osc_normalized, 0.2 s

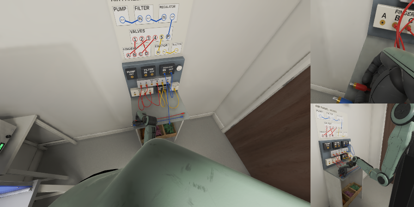R 397 -412 798, 38 23 -89, 51 -86 0, 10, tips 23 35 128, 24 77 130, 8 53 89, -14 48 80. Base. Head -65 52. Camera 61 -68 1625, 26 -56 -79, -91 -42 0

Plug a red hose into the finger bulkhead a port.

[0.000, 0.000, 0.000, 0.000, 0.000, 0.000, 0.81, -0.007, -0.002, 0.002, 0.000, 0.000, 0.000, 0.000, 0.000, 0.000, 0.000, 0.000, 0.000, 0.000, 0.000, 0.000, 0.000, 0.000]
